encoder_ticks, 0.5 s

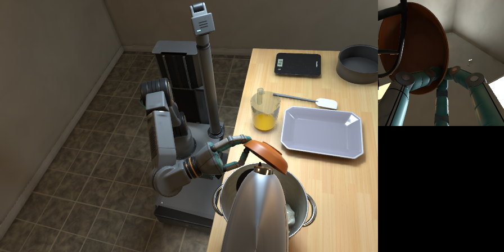R joints -23 18 86 57 125 150, 367 396 371, -50 84 23, -71 -55 44, 0, tips 0 -8 146, 5 4 145, -5 5 145. Torso joints 332. Camera 821 467 1011, -58 -30 -76, -27 95 -16
1784,2256,3031,2698,3475,3758,0,0,-8,146,5,4,145,-5,5,145,332

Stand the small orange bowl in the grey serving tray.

1785,2259,3034,2701,3485,3754,36,0,21,125,-25,-15,115,26,-15,115,332
